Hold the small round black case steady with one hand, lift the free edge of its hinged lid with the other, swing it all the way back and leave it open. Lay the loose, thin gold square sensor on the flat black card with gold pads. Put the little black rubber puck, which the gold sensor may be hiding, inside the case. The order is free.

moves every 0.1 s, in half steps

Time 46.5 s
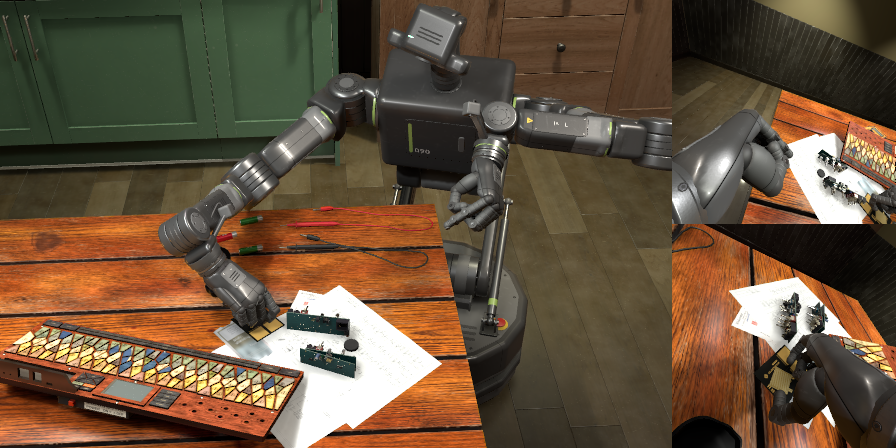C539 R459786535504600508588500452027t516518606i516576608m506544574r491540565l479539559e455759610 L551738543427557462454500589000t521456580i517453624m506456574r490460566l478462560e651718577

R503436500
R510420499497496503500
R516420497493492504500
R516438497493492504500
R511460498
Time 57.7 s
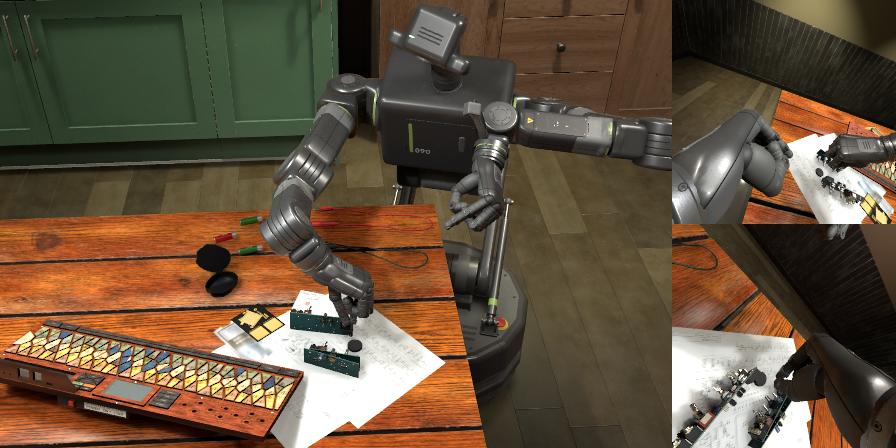C539 R506769516501598481600500504000t515539625i517551625m506544574r491540565l478539559e484745593 L551738543427557462454500589000t521456580i517453624m506456574r490460566l478462560e651718577

hold
hold
Rt500503499
Rm500500501
hold
hold
Rt500504499
hold
hold
hold
Rt500503499
hold
hold
hold
Rm500500499
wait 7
Ri500502500
Rt500495501i499513503
Rt499477503i498528504
Rt499464502i498547500m500500501
Rt501457498i500544496
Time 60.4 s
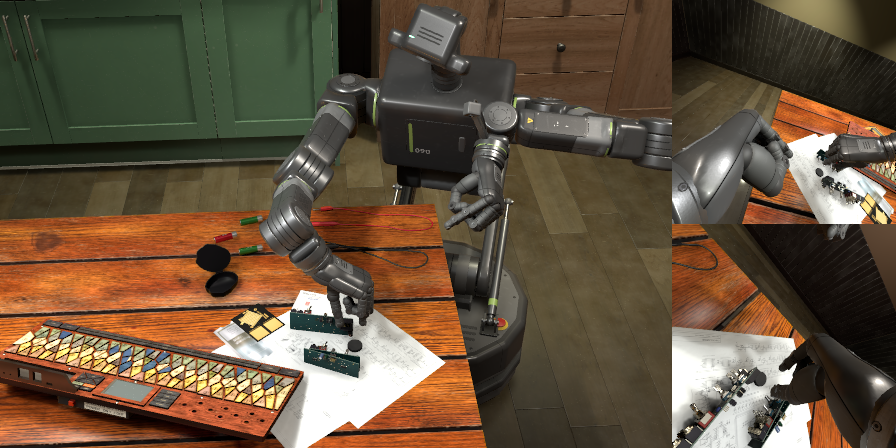C539 R506769516501598481600500504024t514520628i515576629m506544573r491540565l478539559e484745593 L551738543427557462454500589000t521456580i517453624m506456574r490460566l478462560e651718577

Rt501468495r500500501
Rt501480495i500514496
hold
hold
Rt500509501i500496501
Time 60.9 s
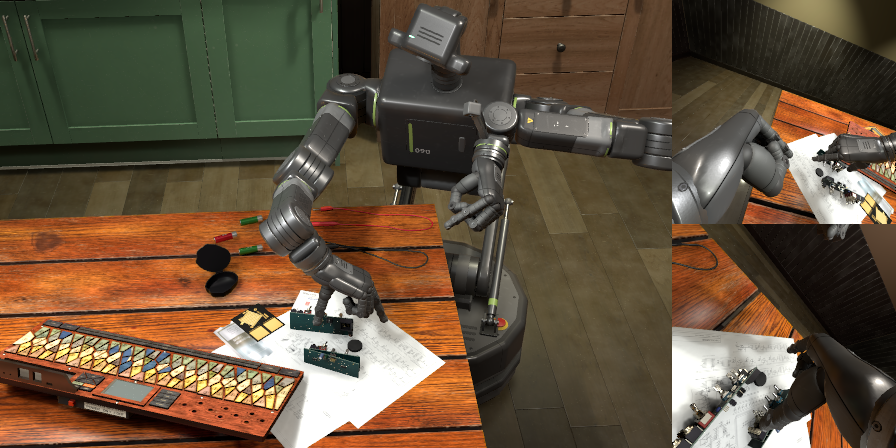C539 R506769516501598481600500504073t515487622i515606623m506544574r491540566l478539559e484745593 L551738543427557462454500589000t521456580i517453624m506456574r490460566l478462560e651718577

R501500504t500515502i500490502
R500502503t500517499i500489502
R500502503t500514492i500488498
R503502503500502500500t501513485i500488493
R503504503t501510485i500489488
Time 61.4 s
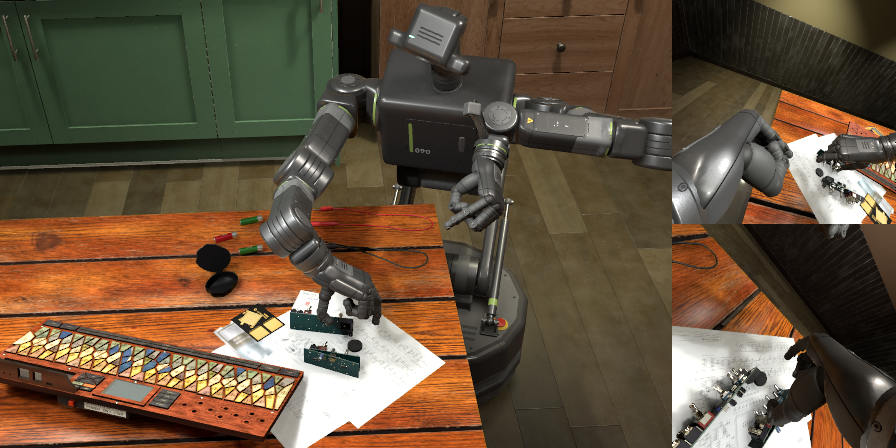C539 R507770516501598481600500504041t515510617i515588623m506544574r491540566l478539559e484745593 L551738543427557462454500589000t521456580i517453624m506456574r490460566l478462560e651718577

R501508502500502500500t501510489i501488484
R503508500500502500500t500505495i501490488
R504510502500504500500t500503498i500497494
R504510502t500502500i500498499
R503510500500502500500i500498500
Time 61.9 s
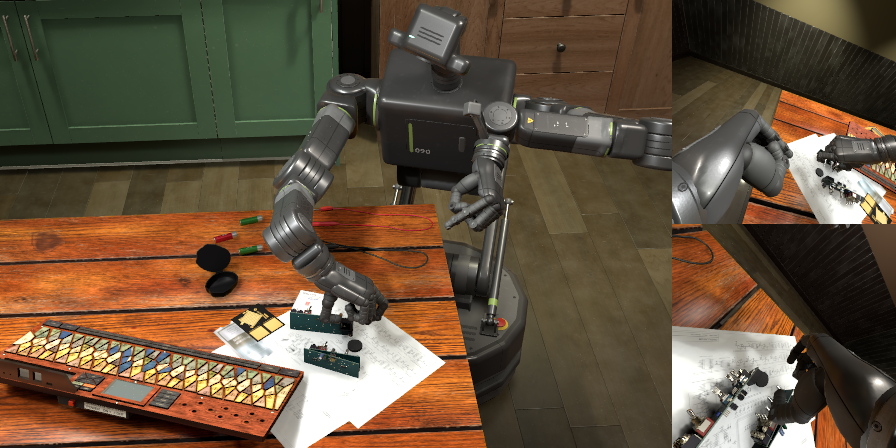C539 R507773515500598482600500502026t516519606i516576608m506544574r491540566l478539559e483747593 L551738543427557462454500589000t521456580i517453624m506456574r490460566l478462560e651718577

R503510500502502499500t500503500i501496499m500500497r500500497l501500498
R504508502t500499500i500499500m499500500r499500500l501500501
R503506503500502500500t500502499i500497499m500500499r500500499l500500499
R503504503t501500500i500500501m500500502r500500501l500500502
R500504503500502500500t500501500i500498500m501500500l500500501
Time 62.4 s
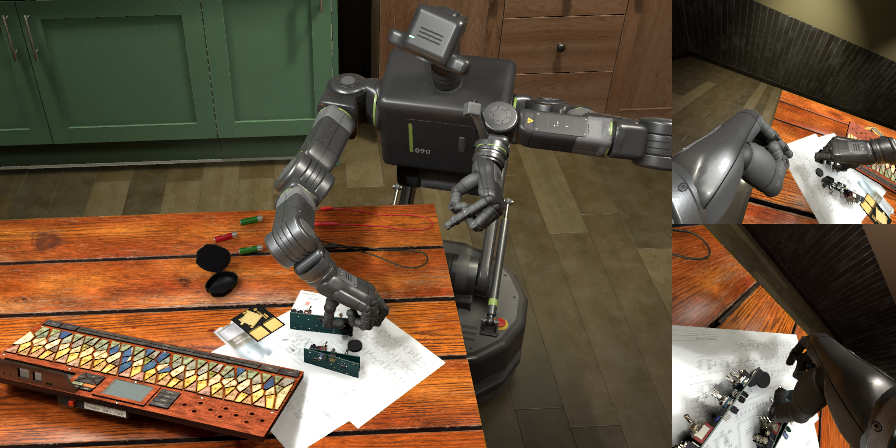C539 R508775515500598482600500500023t516520606i517573607m506544573r490540565l479539559e484749593 L551738543427557462454500589000t521456580i517453624m506456574r490460566l478462560e651718577

Rt500499500i500501500m500500501r500500501
Ri500501500
hold
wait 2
R501510504
R501520504
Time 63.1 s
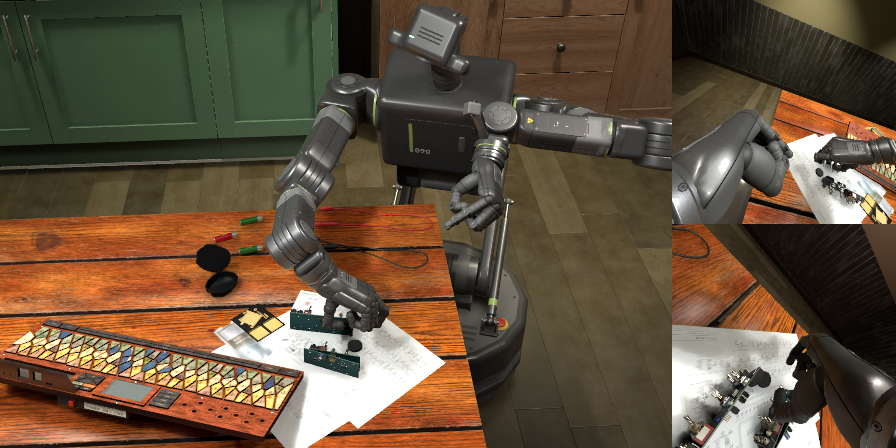C539 R508776515500598483600499500023t516520606i517573608m506544574r490540566l479539560e484749593 L551738543427557462454500589000t521456580i517453624m506456574r490460566l478462560e651718577

R500532506
R500532506e493518504
R500532506e494516502
R500528503e498514501
R500526503
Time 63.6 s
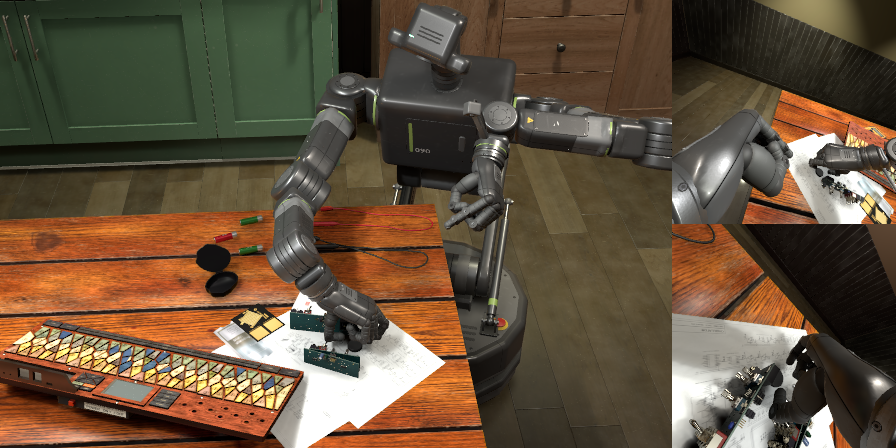C539 R508785515500598483600499500023t516520606i517573608m506544574r490540566l479539560e482755594 L551738543427557462454500589000t521456580i517453624m506456574r490460566l478462560e651718577

R500522503
hold
R500502506
hold
hold
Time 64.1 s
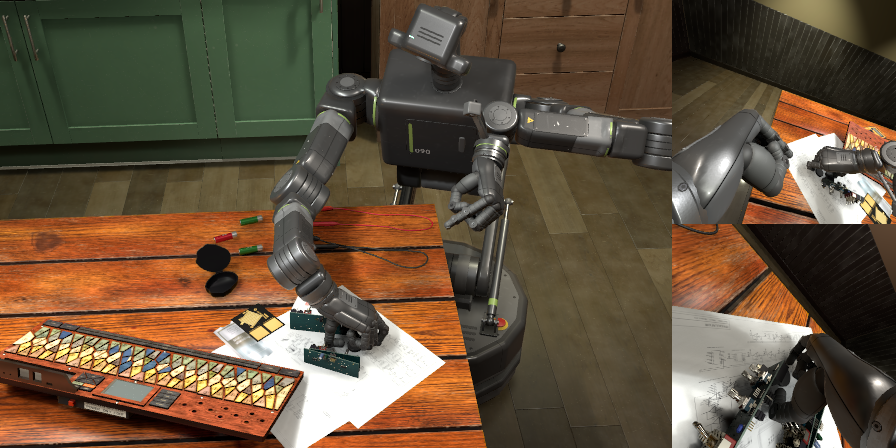C539 R508788515500598483600499500023t516520606i517573608m506544574r490540566l479539560e481757594 L551738543427557462454500589000t521456580i517453624m506456574r490460566l478462560e651718577

hold
Rt500504500i500495500
hold
Rt501504500i501495500
Rt501503500i501495500
Ri501495500
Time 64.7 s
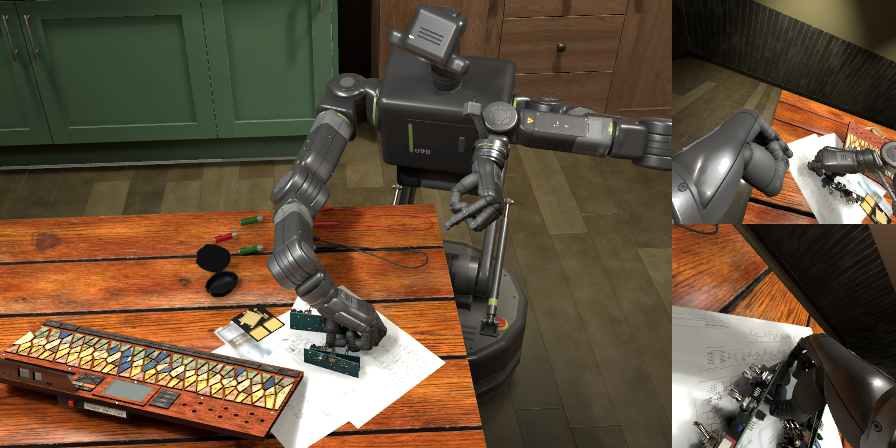C539 R508788515501598483600499500016t517524606i517568608m506544574r490540566l479539560e481757594 L551738543427557462454500589000t521456580i517453624m506456574r490460566l478462560e651718577

Rt500502500i500495500
Rt500503500i500495500
Rt500503500i500495500
Rt500501500i500498499
R500498503t500503499i501497498m500500497r500500497l500500498
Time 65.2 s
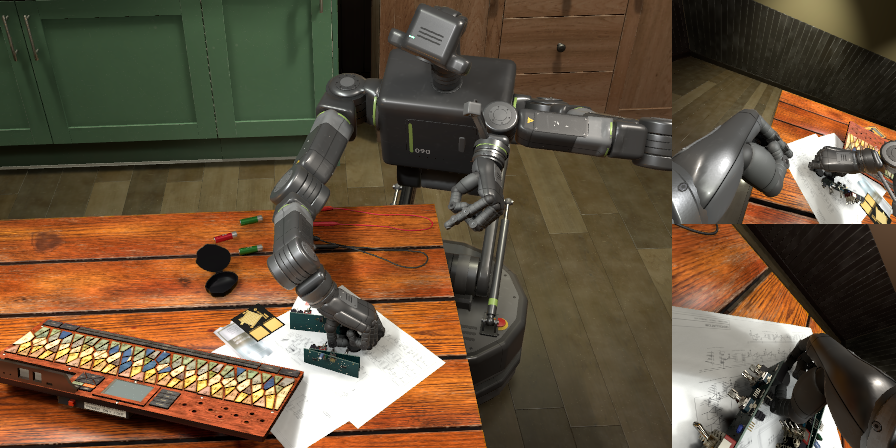C539 R508788515501598483600499500012t517526607i518563609m506543574r490540566l479539560e481757594 L551738543427557462454500589000t521456580i517453624m506456574r490460566l478462560e651718577

Rl501500497
Rt500504498i501495498m500500497r500500497
Ri501494498m500500497r500500497l501500497
Rm500500497r500500497
Rm500500497r500500497l500500498
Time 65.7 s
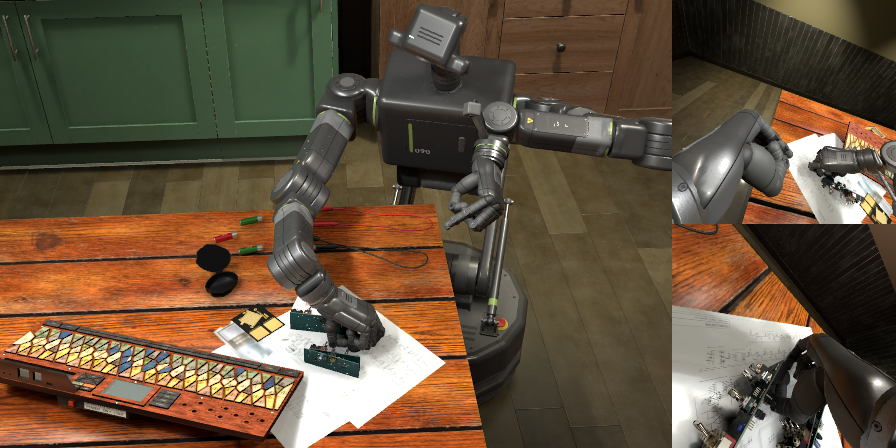C539 R508788515500598483600499500011t517528607i518564608m506544569r491540561l479539556e481757594 L551738543427557462454500589000t521456580i517453624m506456574r490460566l478462560e651718577

Rt500502499i500496498m500500497l500501498
Rt500501499r499501499
hold
Rm500500501
Rl500500501
R500496503
R500490503
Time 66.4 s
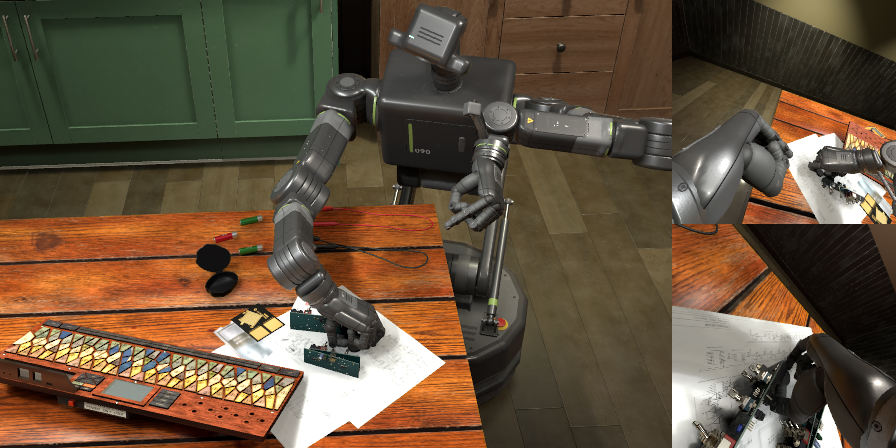C539 R508788515501598483600499500011t518527607i518564608m506544568r490541560l478540554e481757594 L551738543427557462454500589000t521456580i517453624m506456574r490460566l478462560e651718577

R500484503
R500480503
R501474504
R501462504
R501452504
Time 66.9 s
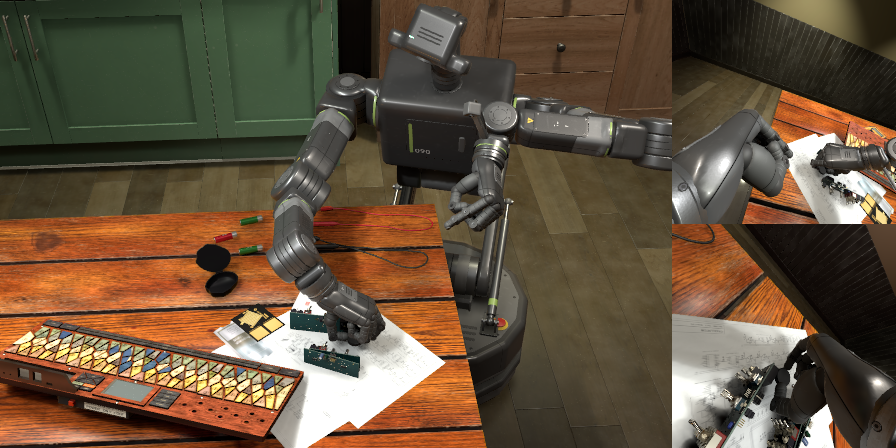C539 R508783515501598483600499500011t518527607i518564608m506544568r490541560l478540555e482754594 L551738543427557462454500589000t521456580i517453624m506456574r490460566l478462560e651718577

R500446503
R500454503
R501464504
R500478506
R498488504
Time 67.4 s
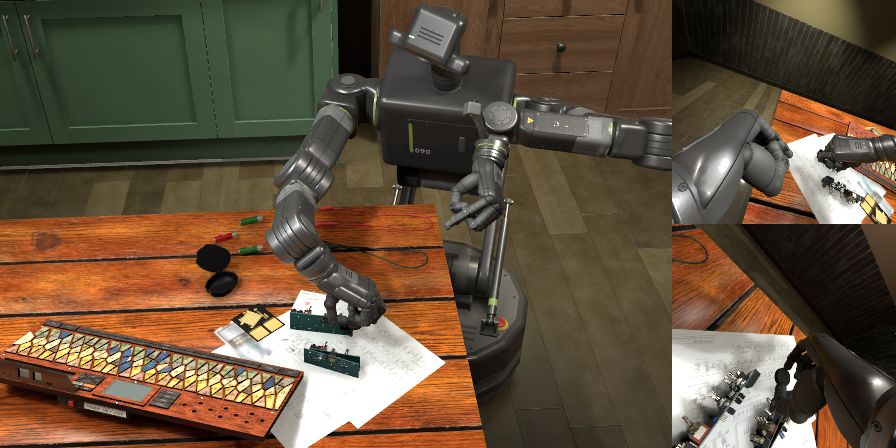C539 R508773515500598483600499500011t518527607i518564608m506544568r490541560l478540555e484747593 L551738543427557462454500589000t521456580i517453624m506456574r490460566l478462560e651718577

hold
hold
hold
R491496511500498500500
R479492518498496501500
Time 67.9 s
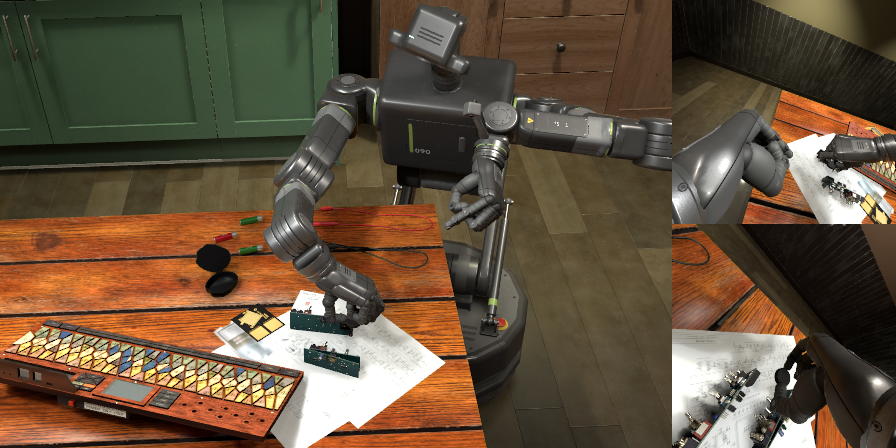C539 R507772515500598483600500501011t518527607i518564608m506544568r490541560l478540555e484746593 L551738543427557462454500589000t521456580i517453624m506456574r490460566l478462560e651718577

R457486529496492501500
R440482541494488500500
R428482548493484498500
R424486552493480498500
R421492555493480498500
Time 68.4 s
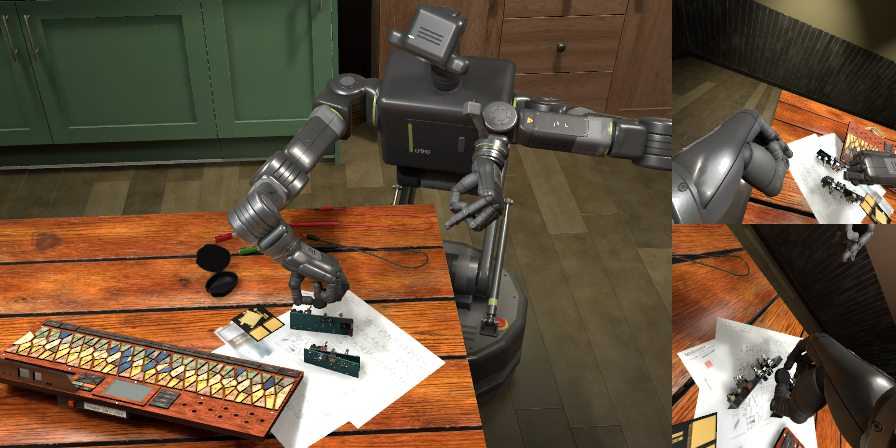C539 R491769525504597477599500513011t518527607i518564608m506544568r490541560l478540555e471751598 L551738543427557462454500589000t521456580i517453624m506456574r490460566l478462560e651718577

R418496558493480498500t499502498r500501500e441510535
R416500559493480498500i501495498e436502542
R418502558493478498500t499503498m500500499r500501499l501500499e436490545
R416504559493478498500e438484548
R418504558495478497500e447478546
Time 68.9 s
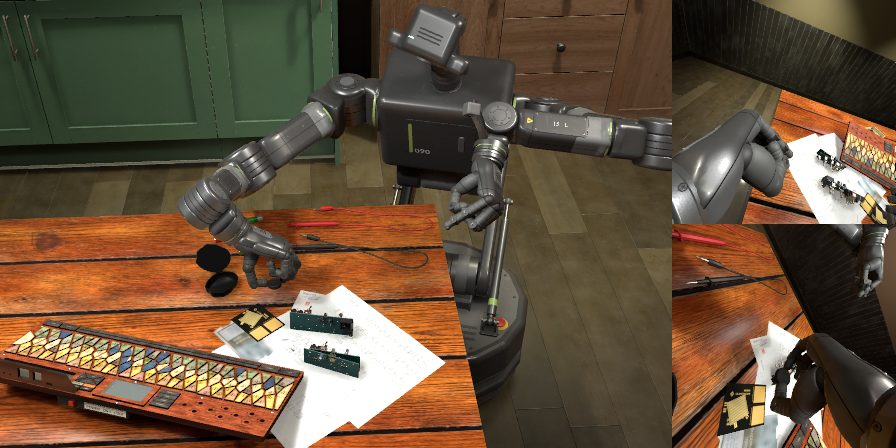C539 R469769539510595472595499532011t518528607i518564608m506544567r490541559l479540554e454752609 L551738543427557462454500589000t521456580i517453624m506456574r490460566l478462560e651718577

R418504558495478497500m500501499e457480545
R419504556493480498500e460478542
R421506555492480497500e466480540
R425508554493480498500e472476535
R438520545496484498500e481486527
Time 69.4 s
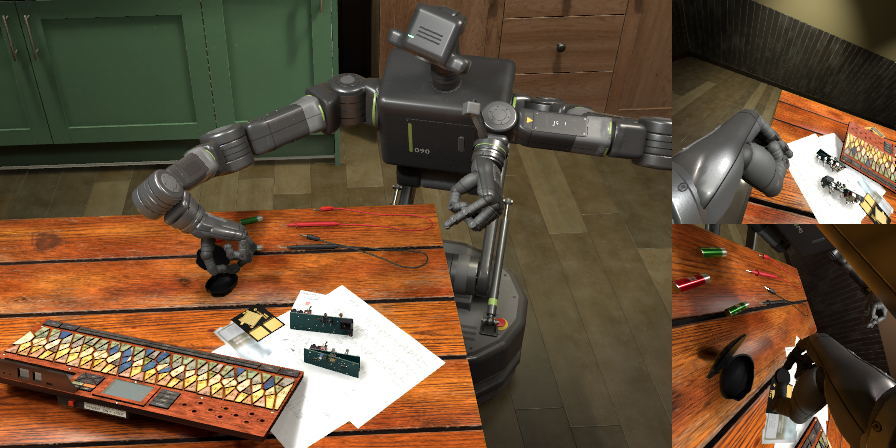C539 R449772552518593468588500548011t518528607i518564608m506545566r490541559l479540554e443747621 L551738543427557462454500589000t521456580i517453624m506456574r490460566l478462560e651718577

R455530533497490500500e486498520
R474540522
R488542513
R497536508
R498528504
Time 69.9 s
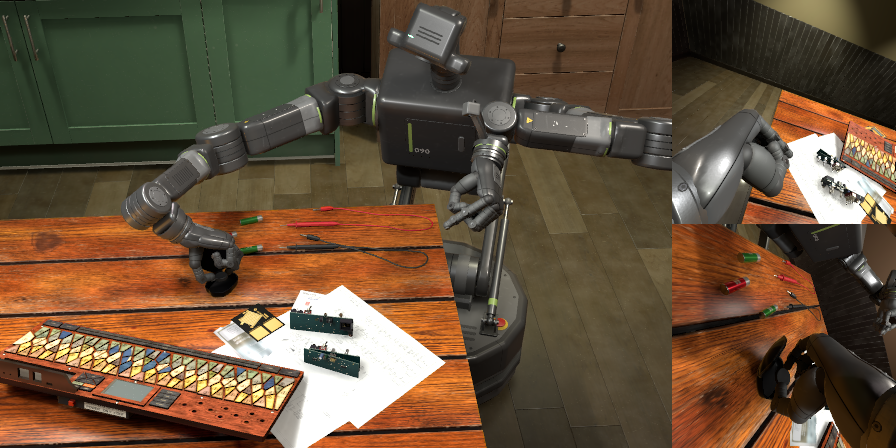C539 R443782556519593468586500551011t518528607i518564608m506545566r490541559l479540554e439749626 L551738543427558462454500589000t521456580i517453624m506456574r490460566l478462560e651718577

R501520502
R503516503
R504508502
hold
hold
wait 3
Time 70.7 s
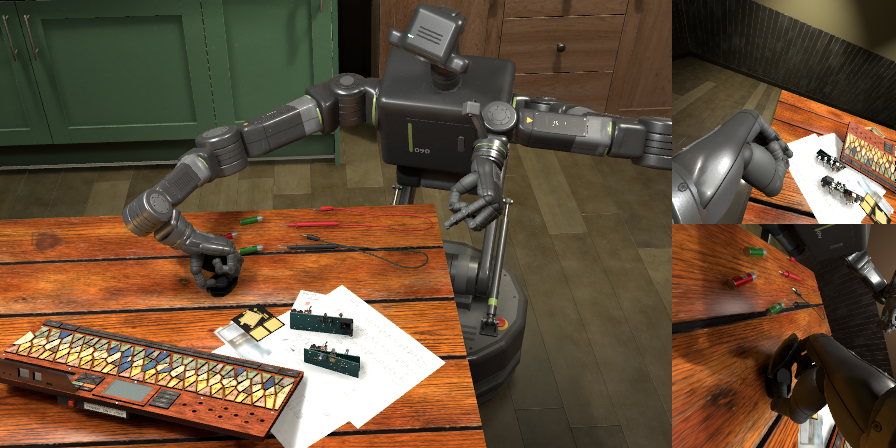C539 R443785556519593468586500551011t518528607i518564608m506545566r490541559l479540554e439751626 L551738543427557462454500589000t521456580i517453624m506456574r490460566l478462560e651718577

R503496500
R504496499
hold
hold
R503496503
hold
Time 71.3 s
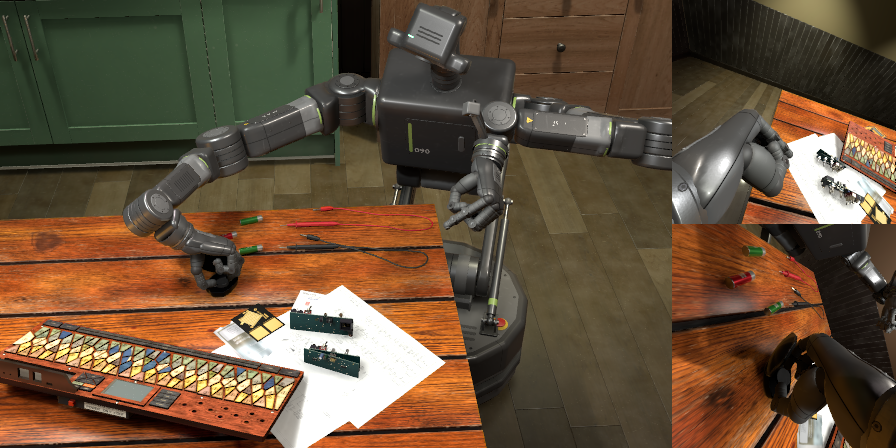C539 R444785556519593468586500551011t518528607i518564608m506545566r490541559l479540554e439751626 L551738543427557462454500589000t521456580i517453624m506456574r490460566l478462560e651718577

Rt499501499i500497499
Rt499500500i500499500
Rt500499500i500501500
Rt500498500i500502500
Rt500497500i500503500
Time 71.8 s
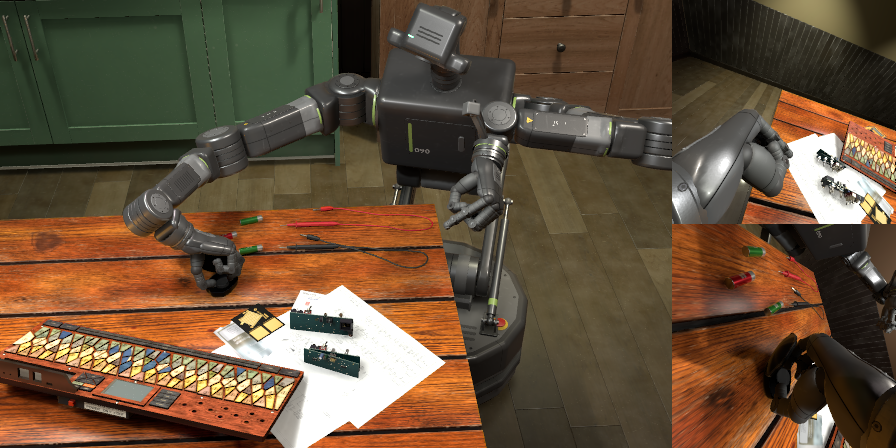C539 R444785556519593468586500551013t517527607i518565609m506545566r490541559l479540554e439751626 L551738543427557462454500589000t521456580i517453624m506456574r490460566l478462560e651718577

Rt500497500i500504500
Ri500504500m500499504r500499503l500500502
Ri500503499m500499505r500499505l500500503
Rm500500506l500500503
Rm500500504r500500504
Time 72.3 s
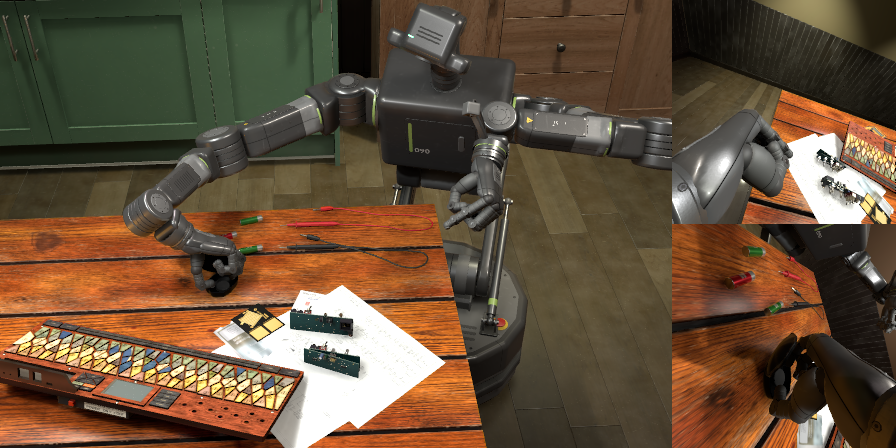C539 R444785556519593468586500551018t517524607i518570608m506544572r490540564l478540557e439751626 L551738543427557462454500589000t521456580i517453624m506456574r490460566l478462560e651718577

Rm500500503l500500502
hold
Rm500500501r500500501
Rl500499501
hold
R501494502
R501486502l501500501
R503474500
R506456500
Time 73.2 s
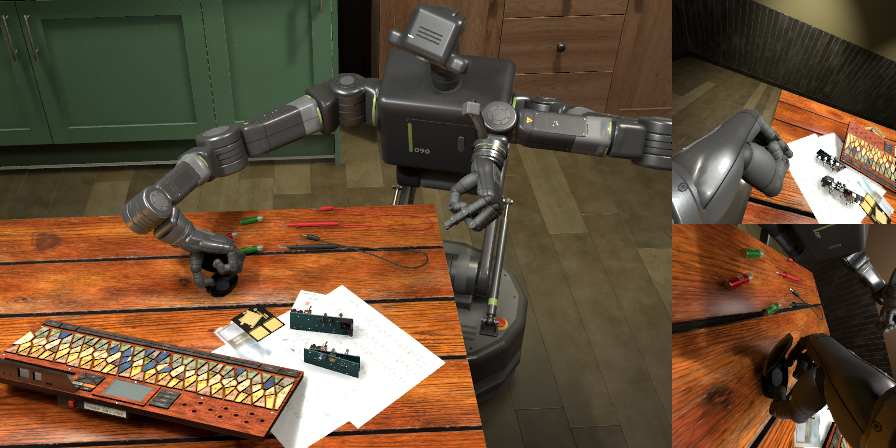C539 R443782556519593468586500551018t517524607i518570608m506544574r490540566l479539560e439750626 L551738543427557462454500589000t521456580i517453624m506456574r490460566l478462560e651718577

R504442502
R503430503497504500500e502464496
R504422505493510498500e495464510
R505414512489518496500e483474533
R504410517483524496500
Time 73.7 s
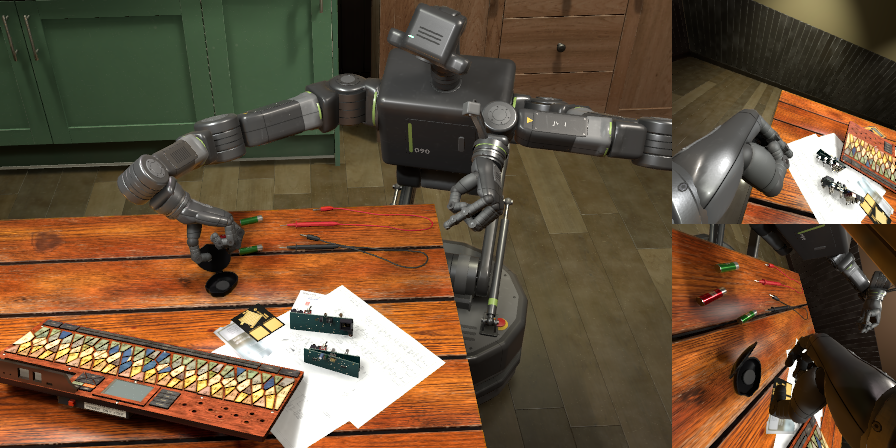C539 R444765556518591463589501545018t517524607i518570608m506544574r490540566l479539560e438743628 L551737543427557462454500589000t521456580i517453624m506456574r490460566l478462560e651717577

R504412520480528496500
R506414519479530494500
R506412519481530493500
R506416519481530493500
R506422516482528494500e485488544
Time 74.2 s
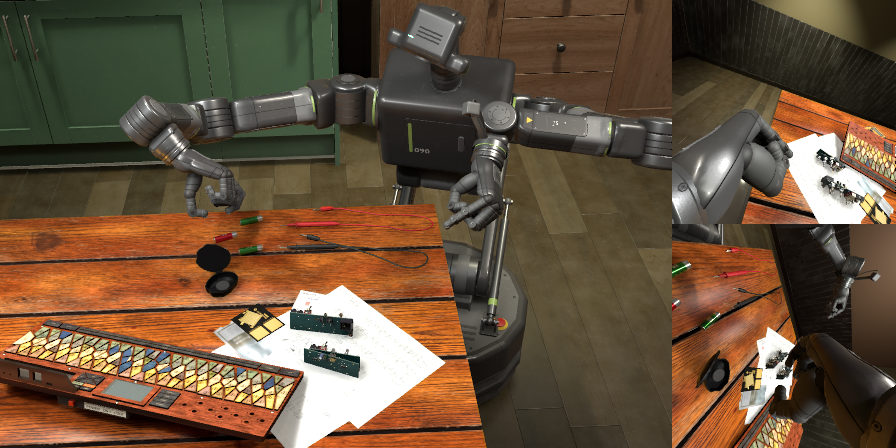C539 R444743560510583445598501520018t517524607i518570608m506544574r490540566l479539560e431740641 L551738543427557462454500589000t521456580i517453624m506456574r490460566l478462560e651718577

R506432513483524496500e489486539
R506450510489516496500
R504468507492510497500
R501484504
hold
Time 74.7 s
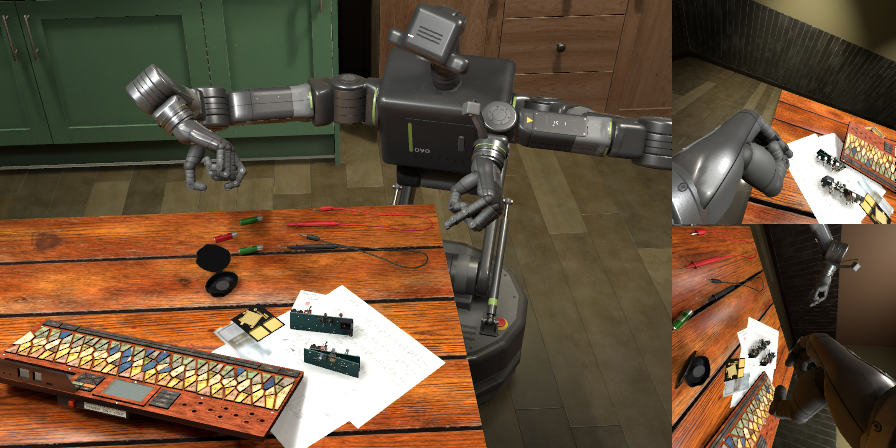C539 R444732562505577436600499506018t517524607i518570608m506544574r490540566l479539560e429738648 L551738543427557462454500589000t521456580i517453624m506456574r490460566l478462560e651718577

R504496502
hold
hold
hold
hold
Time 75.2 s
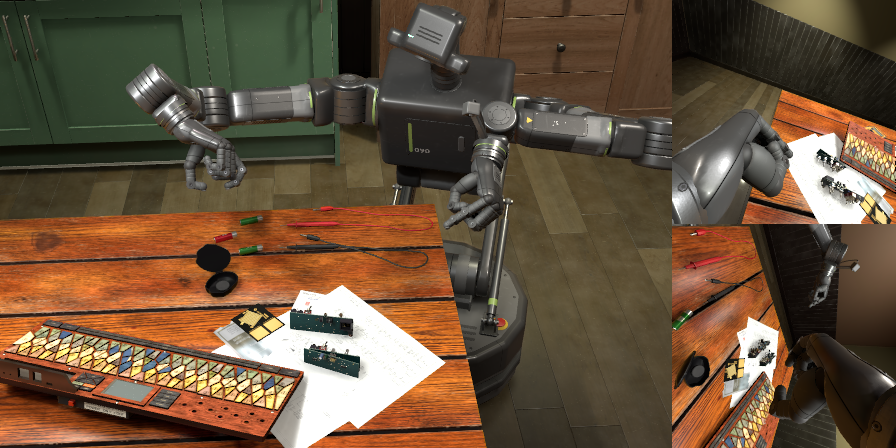C539 R445732562505577436600499507018t517524607i518570608m506544574r490540566l479539560e429738648 L551738543427557462454500589000t521456580i517453624m506456574r490460566l478462560e651718577

hold
hold
hold
hold
hold
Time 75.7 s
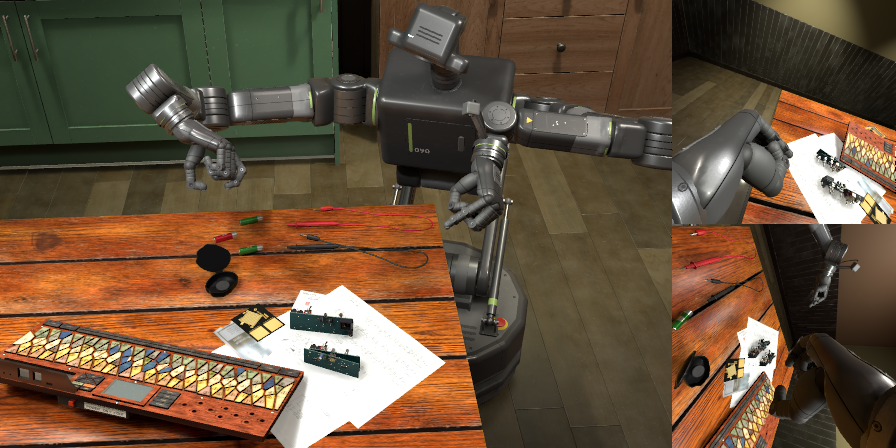C539 R445732562505577436600499507018t517524607i518570608m506544574r490540566l479539560e429738648 L551738543427557462454500589000t521456580i517453624m506456574r490460566l478462560e651718577

done
